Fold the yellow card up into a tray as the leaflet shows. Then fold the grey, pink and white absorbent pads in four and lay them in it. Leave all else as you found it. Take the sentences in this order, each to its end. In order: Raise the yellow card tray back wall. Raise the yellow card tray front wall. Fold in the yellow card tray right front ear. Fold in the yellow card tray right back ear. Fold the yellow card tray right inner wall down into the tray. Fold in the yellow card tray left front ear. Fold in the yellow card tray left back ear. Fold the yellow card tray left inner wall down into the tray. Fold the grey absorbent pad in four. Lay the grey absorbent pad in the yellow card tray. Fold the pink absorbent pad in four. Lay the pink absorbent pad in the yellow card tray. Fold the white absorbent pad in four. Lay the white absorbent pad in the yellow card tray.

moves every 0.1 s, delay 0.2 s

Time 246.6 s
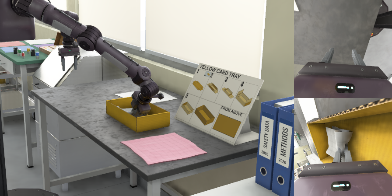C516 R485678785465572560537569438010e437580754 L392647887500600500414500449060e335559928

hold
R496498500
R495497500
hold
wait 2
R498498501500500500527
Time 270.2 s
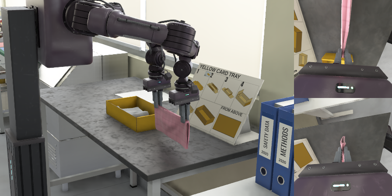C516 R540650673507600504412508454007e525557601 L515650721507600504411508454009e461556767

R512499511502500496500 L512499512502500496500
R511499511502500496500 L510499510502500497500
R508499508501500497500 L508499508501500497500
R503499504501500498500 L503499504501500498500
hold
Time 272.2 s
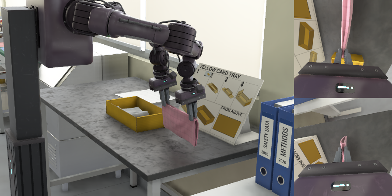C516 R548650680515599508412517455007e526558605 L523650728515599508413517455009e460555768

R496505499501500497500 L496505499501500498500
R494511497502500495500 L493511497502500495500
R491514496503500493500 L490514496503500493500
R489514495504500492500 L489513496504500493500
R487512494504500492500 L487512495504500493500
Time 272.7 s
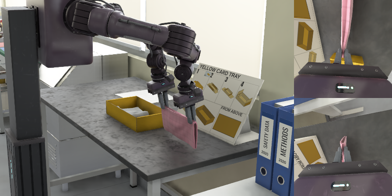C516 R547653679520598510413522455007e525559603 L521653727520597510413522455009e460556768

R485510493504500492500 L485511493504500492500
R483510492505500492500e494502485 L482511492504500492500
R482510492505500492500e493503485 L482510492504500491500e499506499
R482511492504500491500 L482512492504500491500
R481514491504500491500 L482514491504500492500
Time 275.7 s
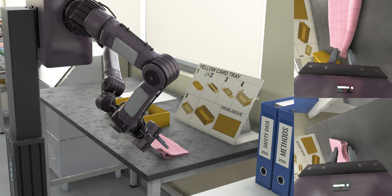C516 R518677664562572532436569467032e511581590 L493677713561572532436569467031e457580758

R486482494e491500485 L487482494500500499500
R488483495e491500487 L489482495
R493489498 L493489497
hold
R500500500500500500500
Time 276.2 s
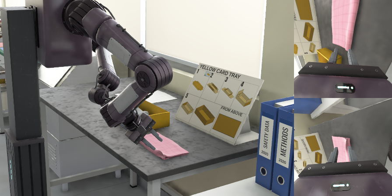C516 R512668661562572532436569467032e506581583 L487668709561572532436569467031e448586764

R500500500
L499499500
hold
hold
R498499500
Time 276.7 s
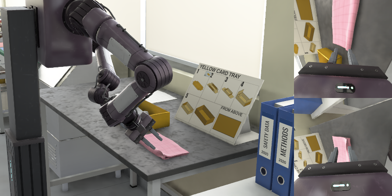C516 R512668661562572532436569467032e506581582 L487668709562572532436570467031e447587764

R498499500
hold
R498499501
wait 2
R502497498499500502503 L501498499500503502503
R505495495498500505505 L504496497501507504505
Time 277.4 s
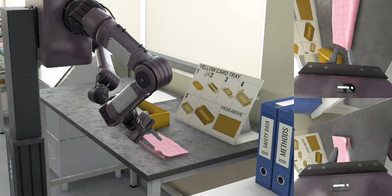C516 R512668661562572532436569467032e506581582 L487668709562572532436570467031e447587764

R507493493497500507500 L506495496502509504500
R508491492496500508508 L506496496502509505500
R508491491496500508500 L507496496502510506500
R509490490496500509503 L507496495501512506506
R510489489495499510500 L507497495502512506500e522471494
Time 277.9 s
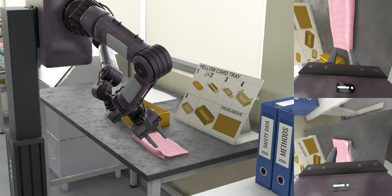C516 R516665658553580528429560464040e505571574 L490666708560576526427565479036e452582764

R510490488494499510503 L508498495502512507503
R511489487494500511500 L509498494502513508500
R511488487494500512504 L509497494502514508504
R512488487494500511500 L509498494502515508500
R512489487494500511503 L509499493502515508504
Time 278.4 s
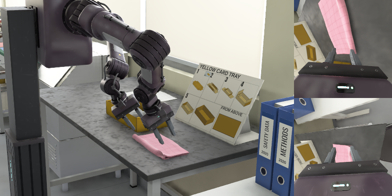C516 R523659651537591520420542458050e503560567 L495665704554583514416554501050e461567762

R511488487494500511500 L509499493503515508500
R511488488494500511503 L510499493503515508503
R511489489494500511500 L510500494502516508500e507483494
R510489490495500510503 L510501494502516509504
R508489492495500509500 L509501494503516509500
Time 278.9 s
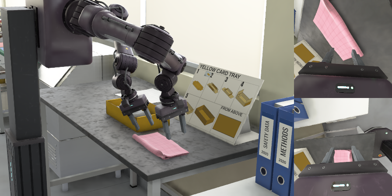C516 R530653644518598509413520455056e505556569 L501665700543590505413540529056e466557759

R507490492495500508500 L509501494503515508504
R507491492496500507500 L509501494502515508500
R506492494497499506500 L509501495502515508503
R503496497 L508502495502515508500
R500498499 L508503495502514508504
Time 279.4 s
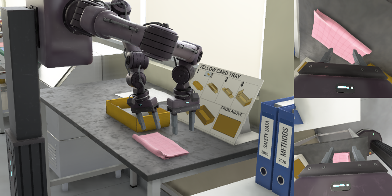C516 R536647639502600501411502454059e509555572 L508666697527596498421524556068e469552754

R498499500 L508503496503513507500e505504486
L507503496503513507500e504509486
L506504496502513507500e503511487
L506504497502512506505e502513487
L506504496502511505500e501514487
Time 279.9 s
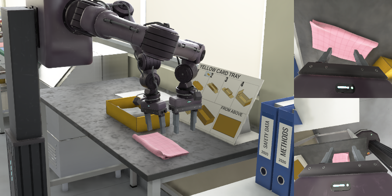C516 R536647638500600500411500454059e510555573 L513668694512599498436509576071e472553746

L506504497502510505500e502513484
L504504498501508505500
L503505498501507504500
L502510499501505502500e500512486
L500515500e497519492
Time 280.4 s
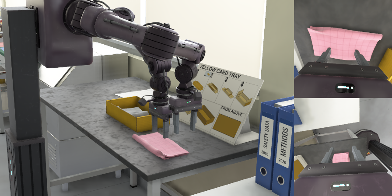C516 R536647638500600500411500454059e510556573 L516671693501600499452501588076e474559739

L498517501e496518494
L498516501e497517492
L499513500e496515493
L499510500e496513495
L498506500e497510496
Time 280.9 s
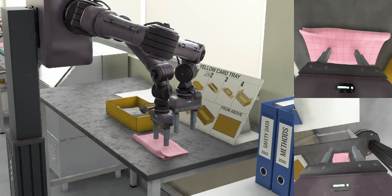C516 R536647638500600500411500454059e510555573 L517680692500600500454500589076e473567735

L498504501e498508497
hold
L498501501
hold
hold
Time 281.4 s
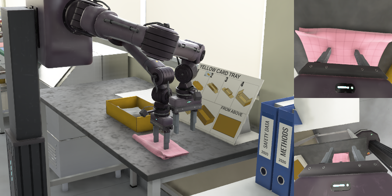C516 R536647638500600500411500454059e510556573 L517682692500600500454500589076e471571734

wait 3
R500499500
hold
R499499501
hold
hold
L498501501500500500491
hold
Le498505498
hold
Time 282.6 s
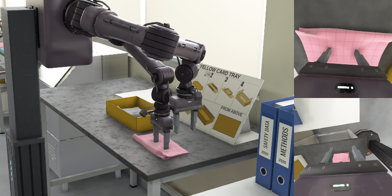C516 R536647638500600500411500454059e510556573 L517682692500600500454500589076e471571734

hold
hold
L499501500500500500492
hold
hold
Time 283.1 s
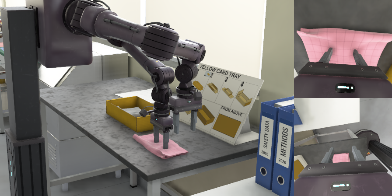C516 R536647638500600500411500454059e510555573 L517682692500600500454500589061e471572734

hold
L498501501500500500490
L498501501500500500490
hold
hold
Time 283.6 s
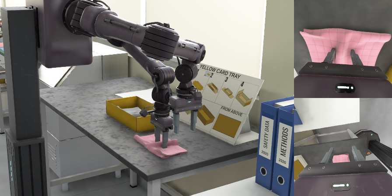C516 R536647638500600500411500454059e510555573 L517682692500600500454500589050e471572734

L498501500500500500492
hold
hold
hold
L498501500500500500490
L498501500500500500490
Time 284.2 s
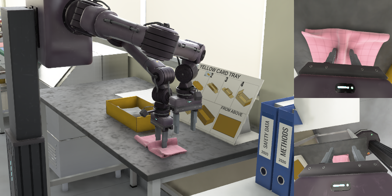C516 R536647638500600500411500454059e510555573 L517682692500600500454500589042e471572734

hold
hold
L498501501500500500492
hold
hold
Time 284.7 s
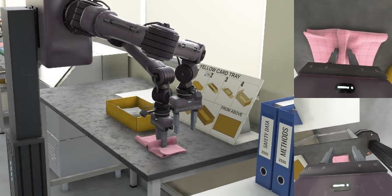C516 R536647638500600500411500454059e510555573 L517682692500600500454500589026e471572734

hold
L498501500500500500490
L498501500500500500490
hold
hold
L498501501500500500492
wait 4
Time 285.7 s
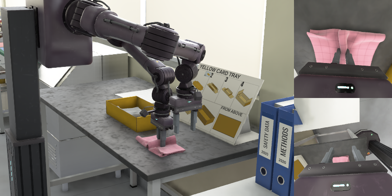C516 R536647638500600500411500454059e510555573 L517682692500600501454499589016e471572734

hold
L497502501499500500494
L497502501499500500494
L498501501500500500495
L498501501500500500495
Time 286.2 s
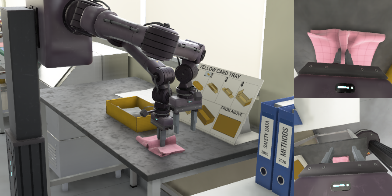C516 R536647638500600500411500454059e510555573 L517682692500600500454500589011e471572734

L498502501500499500495
hold
hold
hold
L498497501
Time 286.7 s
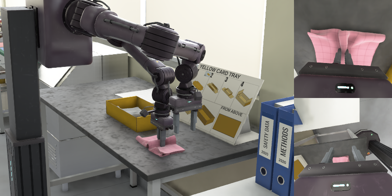C516 R536647638500600500411500454059e510555573 L517682692500600500454500589010e471572734

L498491501
L498486500
L498482500
L498480500
L499478501
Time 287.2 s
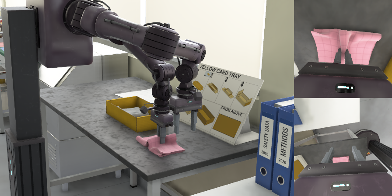C516 R536647638500600500411500454059e510556573 L517678692500600500454500589010e471570736

L499477501
L499476502
L498474503
L499471504
L499471506
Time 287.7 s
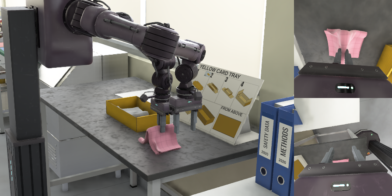C516 R536647638500600500411500454059e510555573 L517666693500600500454500589010e472564741

L499472506
L499476506
L499479508
L500482511
L500485515e499483508
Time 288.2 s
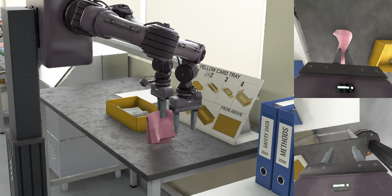C516 R536647638500600500411500454059e510555573 L517651696500600500454500589010e472556747

L499486521e498480511
L499486526500499500500e495479514
L499487530500498500500e494478515
L500488533500498500500e492484518
L500489533e490490518
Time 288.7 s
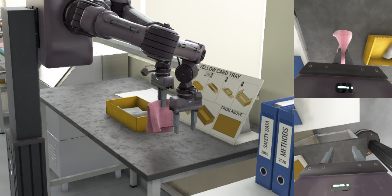C516 R536647638500600500411500454059e510556573 L518643707500600500453500588010e470546754

L499491533500498500500
L500491532
L499492529500498500500
L499495524
L499497519
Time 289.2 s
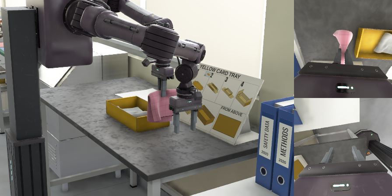C516 R536647638500600500411500454059e510556573 L518638725500600500450500587010e464540764

L499498511
L499499504
hold
hold
hold
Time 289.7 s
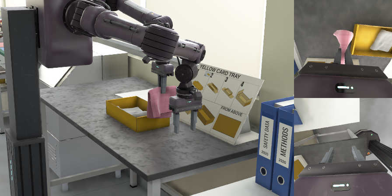C516 R536647638500600500411500454059e510556573 L518637732500600500449500586010e461539768

hold
hold
hold
hold
hold
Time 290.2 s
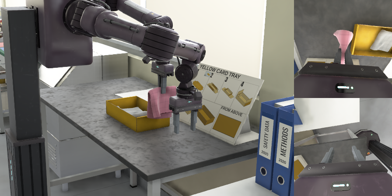C516 R536647638500600500411500454059e510556573 L518637732500600500449500586010e461539768

hold
hold
hold
hold
hold
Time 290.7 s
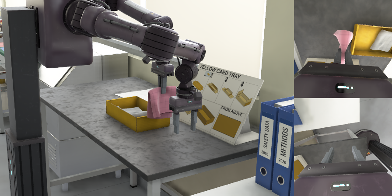C516 R536647638500600500411500454059e510556573 L518637732500600500449500586010e461539768

hold
hold
hold
hold
hold
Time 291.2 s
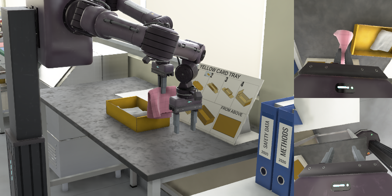C516 R536647638500600500411500454059e510556573 L518637732500600500449500586010e461539768

hold
hold
hold
hold
hold
hold
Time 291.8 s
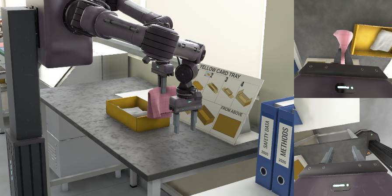C516 R536647638500600500411500454059e510556573 L518637732500600500449500586010e461539768

L498500501499499499500
L495502506496499497500
L492504511492500495500
L490506514489500494500
L489508516488500493500
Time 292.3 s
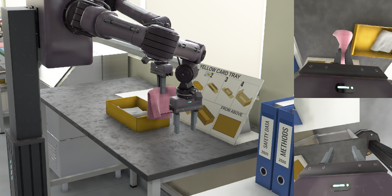C516 R537647638500600500411500454059e510556573 L518638733503600496449505586010e459539771

L490510515488500492500
L491512513487500493500
L491512513488500493500
L491513514489500493500
L489512516489500494500
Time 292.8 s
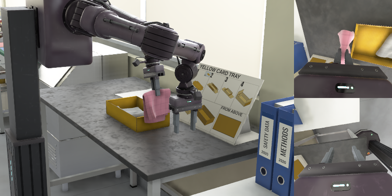C516 R536647638500600500411500454059e510556573 L513643741515595474451530582010e441545786

L488510519490500494500
L488509520492500495500
L487509519493500496500
L487509519493500496500e484503504
L488509519494500496500
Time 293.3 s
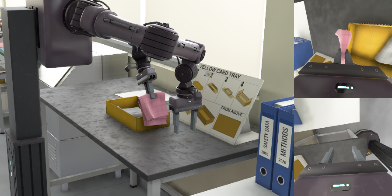C516 R536647638500600500411500454059e510556573 L507650751525587458456549575010e425551793

L488509518495500497500
L488510517496500498500
L489510517496500498500
L489512516496500498500
L490512515497500498500
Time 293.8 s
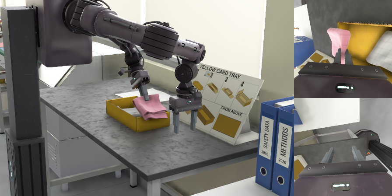C516 R536647638500600500411500454059e510555573 L501655761530581449459559570010e417554795

L491513514498499498500
L492514513498499498500
L492515512497500498500
L493514509
L494514507499500499500
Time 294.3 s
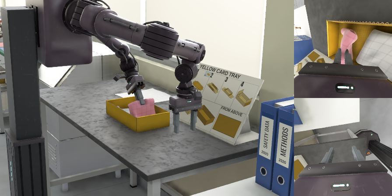C516 R536647638500600500411500454059e510555573 L496663769533577445461564566010e415558795

L496514505499500499500
L497514503499500499500
L498512502499500499500
L498512501
L499509501
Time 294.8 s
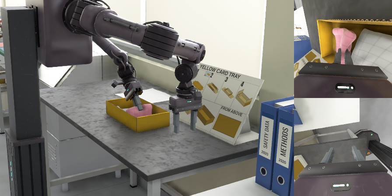C516 R536647638500600500411500454059e510555573 L494672773534575443462566565010e417563793

L498507501
L499503500
L499501499499500500500
hold
hold
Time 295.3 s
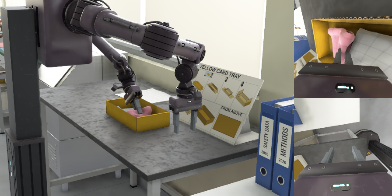C516 R536647638500600500411500454059e510555573 L494676774534575443462567564010e418566792

hold
hold
L499499499
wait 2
L499499499500500500526
L500498498
L500498498
L500497497
L500495497
